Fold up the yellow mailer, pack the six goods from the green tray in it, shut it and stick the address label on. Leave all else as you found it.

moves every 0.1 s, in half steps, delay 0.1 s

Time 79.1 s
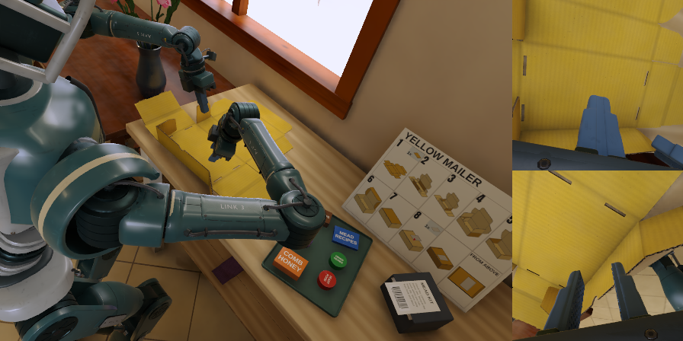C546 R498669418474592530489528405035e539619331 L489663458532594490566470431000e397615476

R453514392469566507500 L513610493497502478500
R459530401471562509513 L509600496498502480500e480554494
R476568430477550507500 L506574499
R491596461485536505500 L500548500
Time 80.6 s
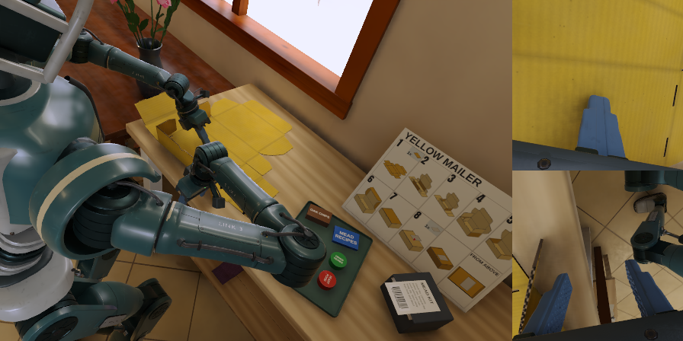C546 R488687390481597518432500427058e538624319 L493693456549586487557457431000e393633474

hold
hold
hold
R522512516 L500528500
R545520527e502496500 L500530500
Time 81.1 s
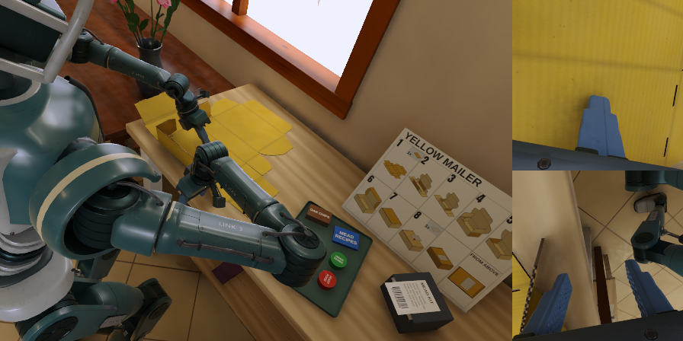C546 R488687391481597518432500427058e538624319 L493693456549586487557457431000e393633474

R560520528
R561512525
R560508528
R555504535
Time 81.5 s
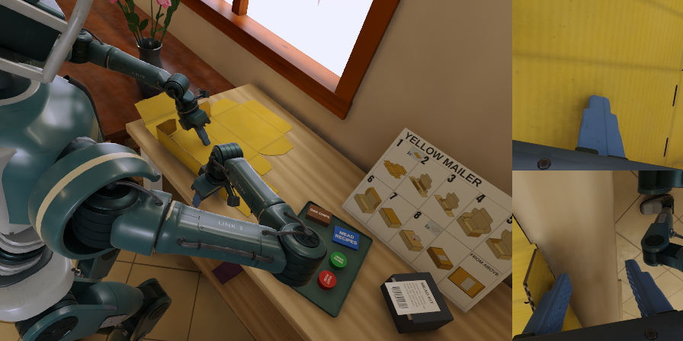C546 R498690395481597517432500427058e538624319 L493693456549586487557457431000e393633474

R535500547
R515500558
R497502566
R486502565500500500496
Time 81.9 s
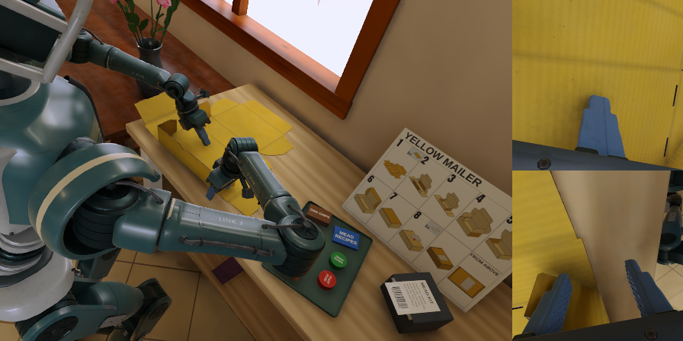C546 R505690404481597517432500427057e538624325 L493693456549586487557457431000e393633474

R474502557
R468500548502500500485e492500553
R467502536
R471502525500500500478
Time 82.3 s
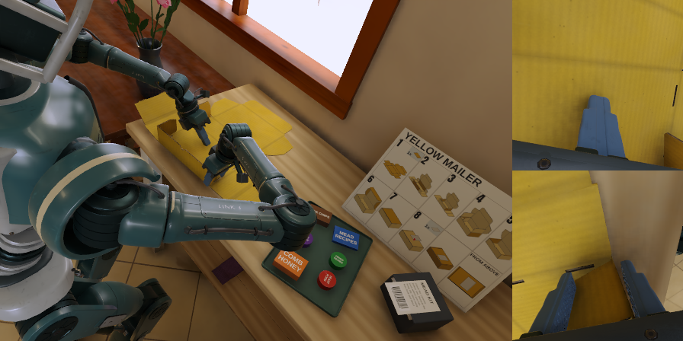C546 R501690416481597517432500427045e537626337 L493693456549586487557457431000e393633474

R473502516
R475500516502500500490
R476502514502500500488
R477502509
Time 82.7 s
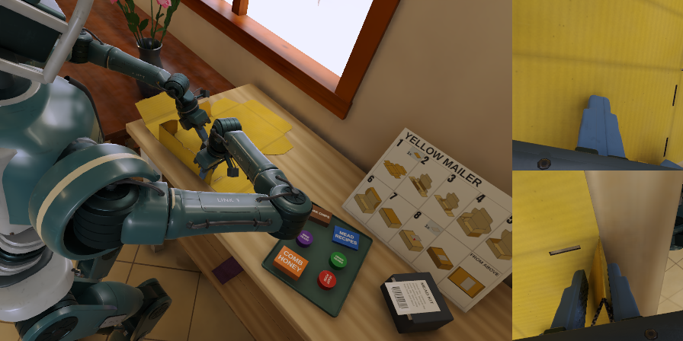C546 R495690419482597517432500427022e536626343 L493693456549586487557457431000e393633474

R480502511502500502500
R481502506500500502488
R488502503
R490500502500498502505
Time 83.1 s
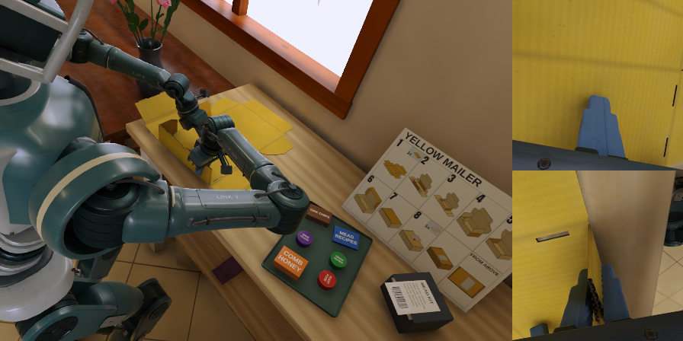C546 R491690420482597518431501427010e535626345 L493693456549586487557457431000e393633474

R493494506
R502486508498498502519
R510480510
R514474509
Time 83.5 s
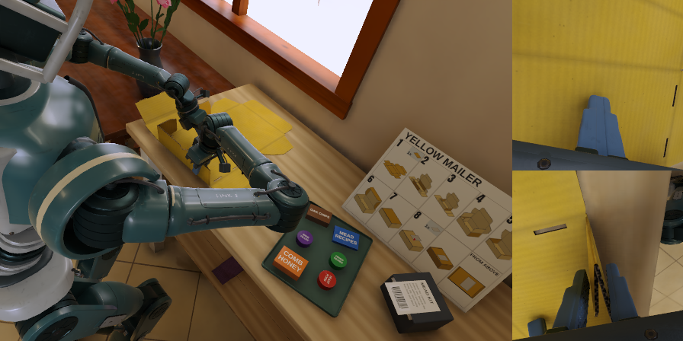C546 R490688421481597518432500427024e535626346 L493693456549586487557457431000e393633474

R521446501500498500500
R535422490500492498504
R551426482501468496500 L497532497
R567448481502442491506
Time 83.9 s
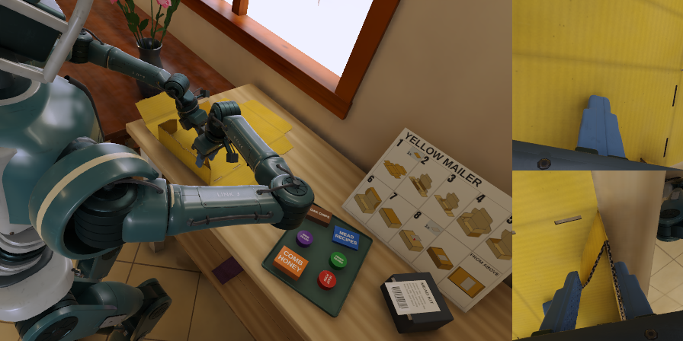C546 R494677421481597517434501425037e536621344 L493693456549586487557457431000e393633474

R580474480504430489500
R585492479504428489507
R587504476504430489500
R584512473505430487506
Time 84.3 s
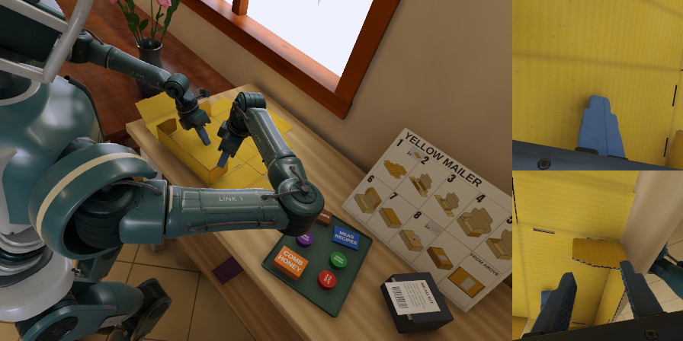C546 R509670416482598512474507404050e538616338 L493693456550586487557457431000e393633474

R581520469505430487500e505494468
R576528466503428487506
R573534467504430489500
R564548467504430489508
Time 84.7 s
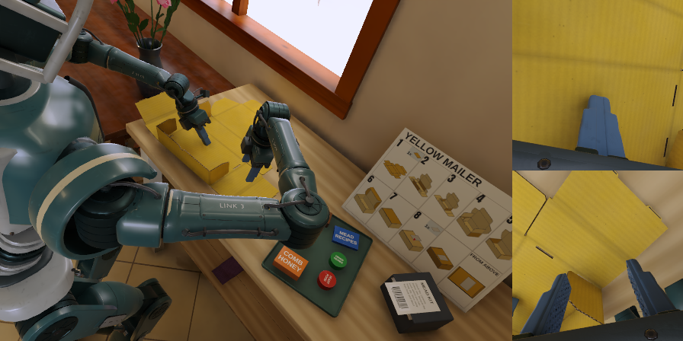C546 R526673409487599508524511404062e539616331 L493693456550586487557457431000e393633474

R546568477506432488500
R528584488504436489500
R511582495503460493500
R504566501502484498500
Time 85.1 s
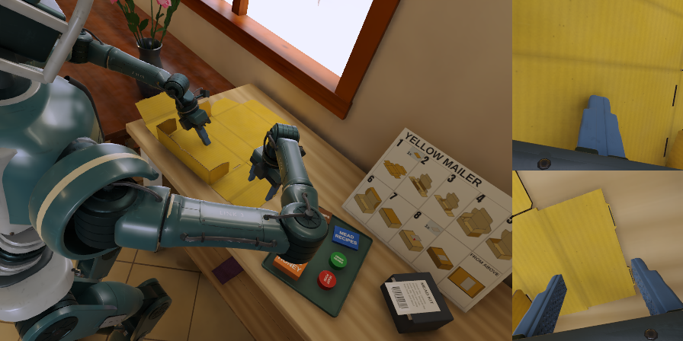C546 R536686404492600506568510427070e539621327 L493693456550586487557457431000e393633474

R502544502
R500524502
hold
hold
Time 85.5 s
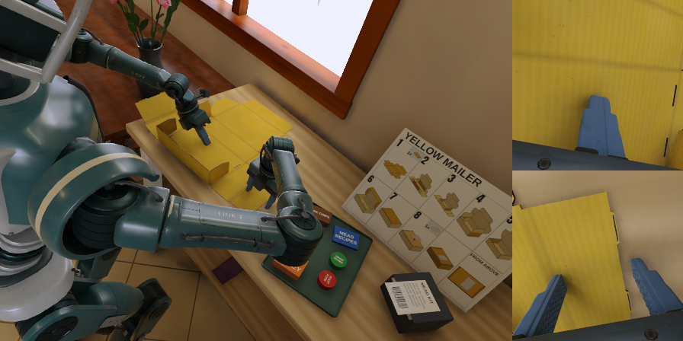C546 R537694404494600506573508432070e538624328 L493693456550586487557456430000e393633474

R500510508500498502500
R498504517
R491504525503498503500
R485502524503498503500
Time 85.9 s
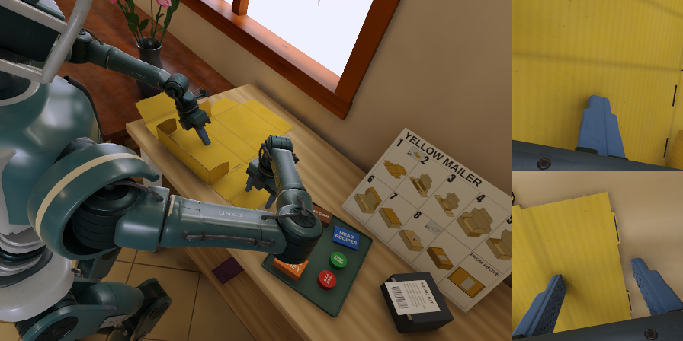C546 R536694404495600505574507433070e538624329 L493693456550586487557457430000e393633474

R486502518
R491498512
R487480513
R482460519
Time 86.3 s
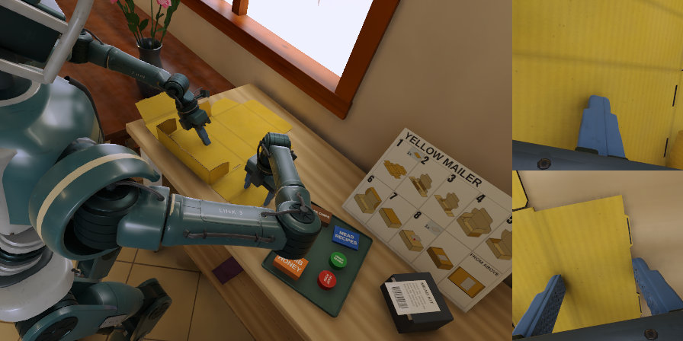C546 R535694406495600505574507433072e538624331 L493693456549586487557457430000e393633474

R473448527
R465448535
R468468532503498505507
R480494519
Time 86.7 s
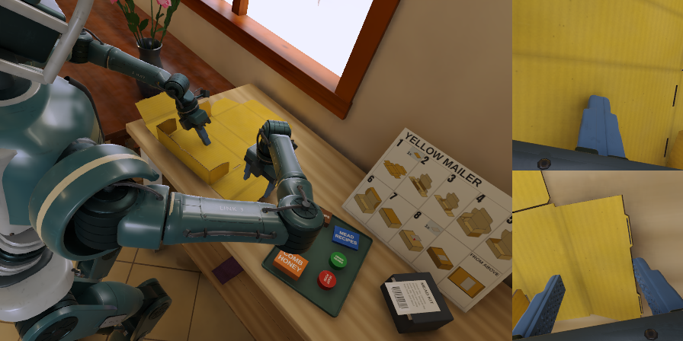C546 R533684409496600504573505432073e538620333 L493693456549586487557457430000e393633474

R509522494
R531542474
R528556477
R514556491e498516492
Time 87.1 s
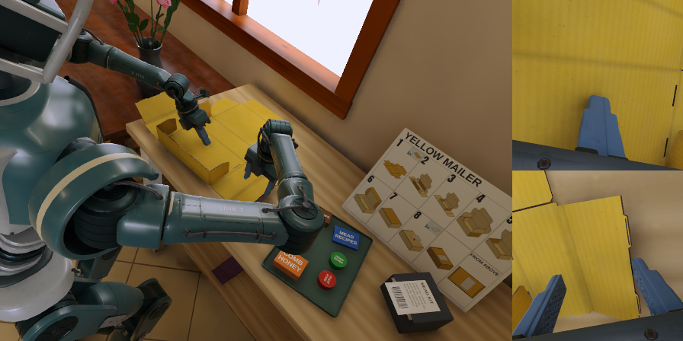C546 R535686407494600505574508433070e539621331 L493693456550586487557456431000e393633474

R495536507e498506509
R487508515
R484468518
R482440519
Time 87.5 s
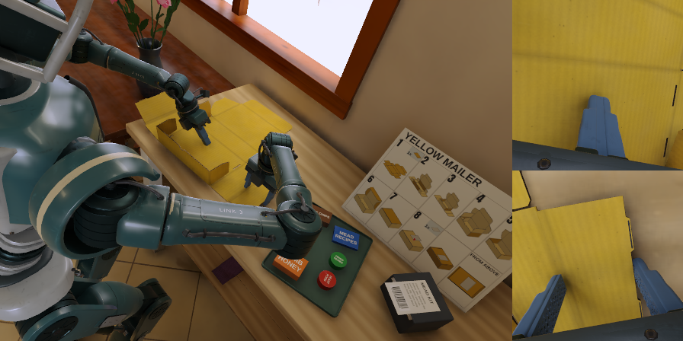C546 R535693407494600505574508433071e538623331 L493693456550586487557456431000e393633474

R475426524
R470428529
R457430538
R447432549
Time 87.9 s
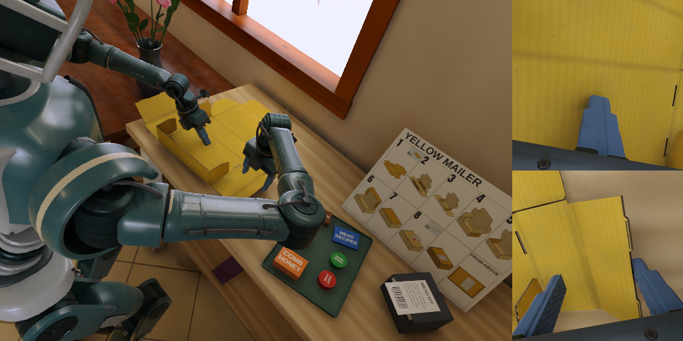C546 R531679411494600505574508433071e538618334 L493693456550586487557457431000e393633474

R439442557
R434452562500500500500
R441470556
R454480543
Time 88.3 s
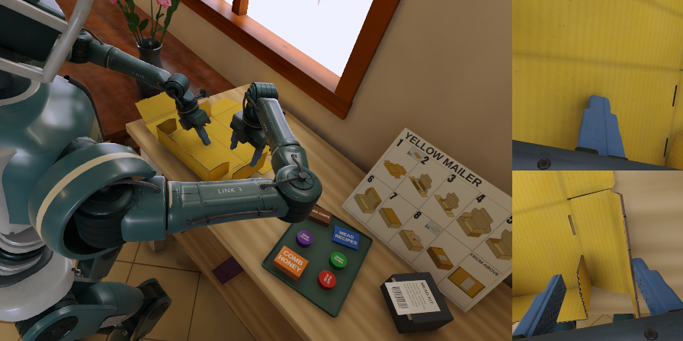C546 R519667422493600505574508433070e536613346 L493693456550586487557457431000e393633474

R485476516
R514466491
R532460476
R539464481
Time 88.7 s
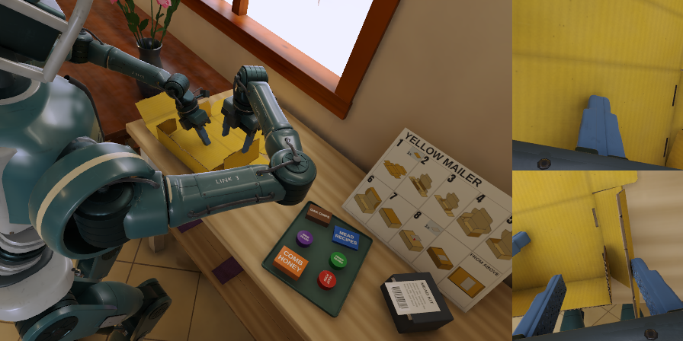C546 R514660425494600505574508433070e535611350 L493693456550586487557456431000e393633474

R563478516
R590498553
R597530566
R589562558
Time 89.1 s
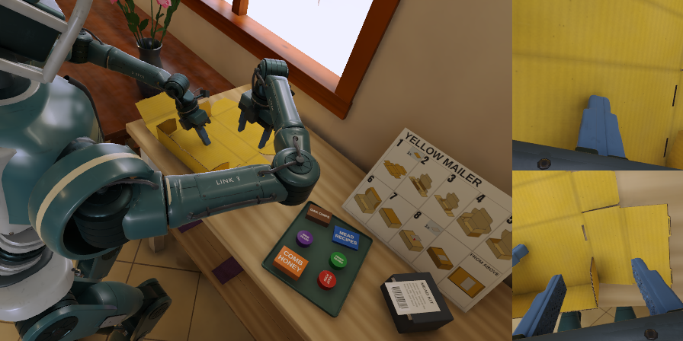C546 R527655428493600506574509433070e534608351 L493693456550586487557457431000e393633474

R566594538
R544616523
R521630512
R508628508
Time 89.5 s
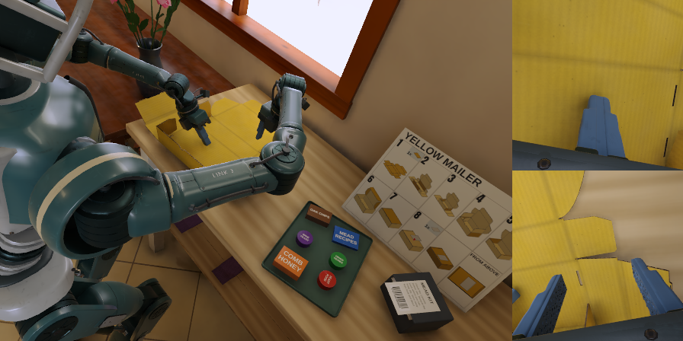C546 R541672436493600505574509433070e530616360 L493693456550586487557457431000e393633474

R499604506
R499572504502498500500
R501542504
R502524502
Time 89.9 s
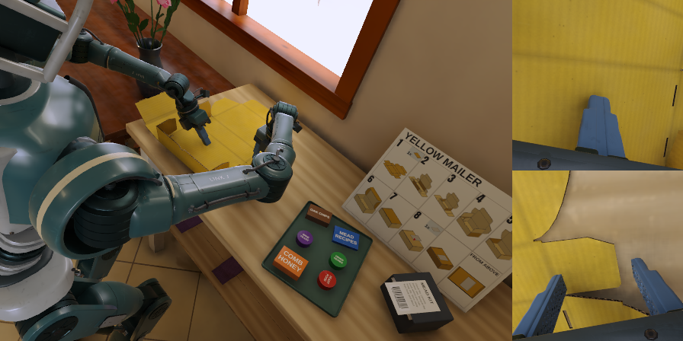C546 R541693437493600506574509433070e527626362 L493693456550586487557457431000e393633474

hold
hold
R493508506
R486506509
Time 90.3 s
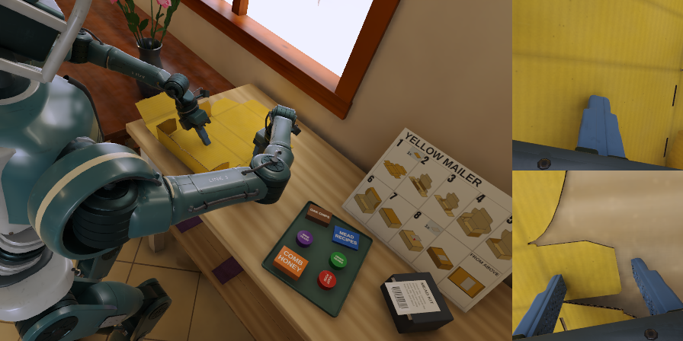C546 R541694437494600506574508433070e527627363 L493693456550586487557456431000e393633474

R477504515500500502500
R476504520
R485502516
R492498510
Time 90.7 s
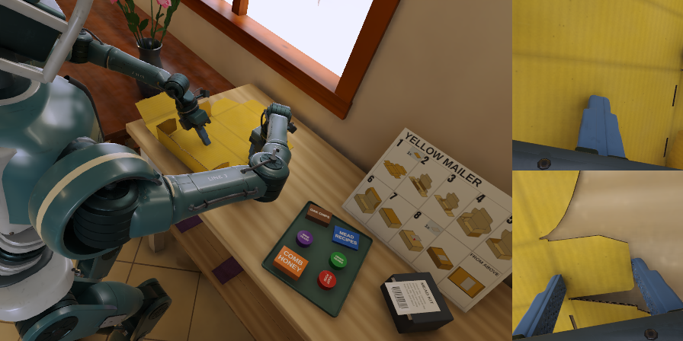C546 R538695439495600505574507433071e526627364 L493693456550586487557457431000e393633474

R490486510
R488476511
R490480510
R490494510
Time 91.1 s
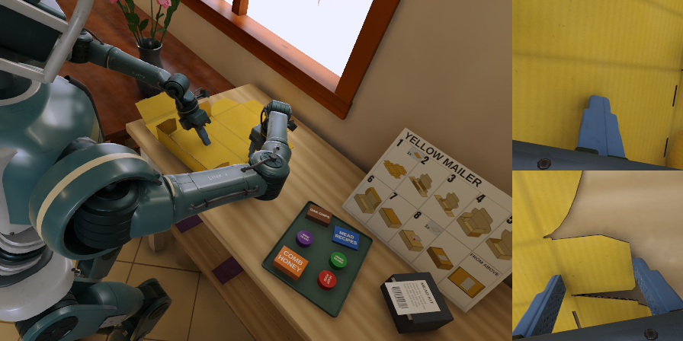C546 R538692439495600505574507433072e526625364 L493693456549586487557457431000e393633474

hold
hold
R482478519
R471456527505498505494
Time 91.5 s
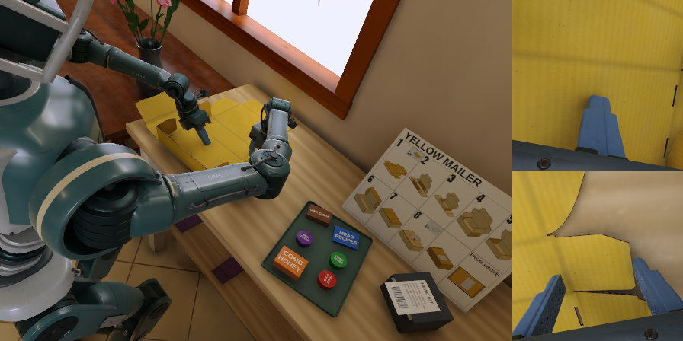C546 R538691439495600505574507433072e526625364 L493693456549586487557457431000e393633474

R459450538508498508500
R452462542511498512493
R449482546513498513500
R450504550520496514493
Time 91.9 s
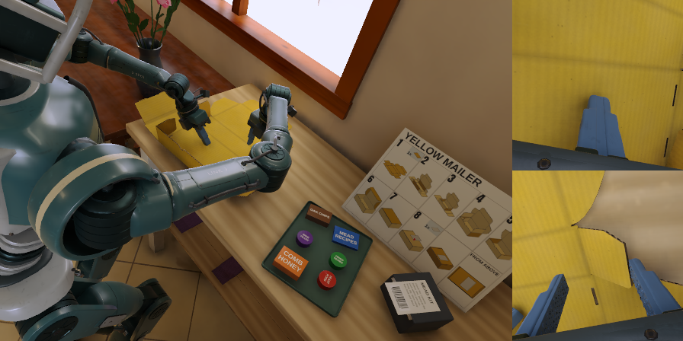C546 R534680443493600507573510433065e526620366 L493693456549586488557457430000e393633474

R455528553527496510500
R463552555530496507493e502532489
R477578550530496506500
R493594541528498504493
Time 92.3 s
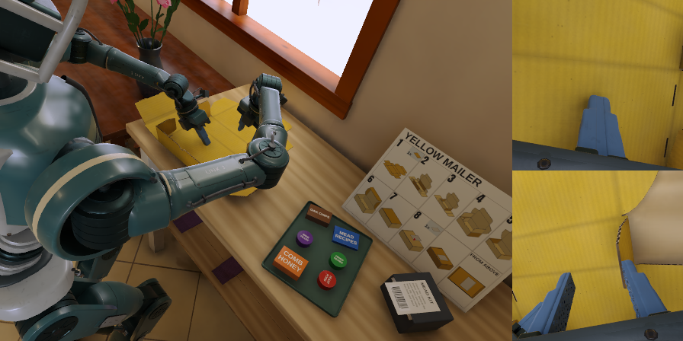C546 R522675453488597522574523437049e525620368 L493693456550586488557457430000e393633474

R481558533522498507493
R484542520512498506493
R492530512
R499510504500500498493
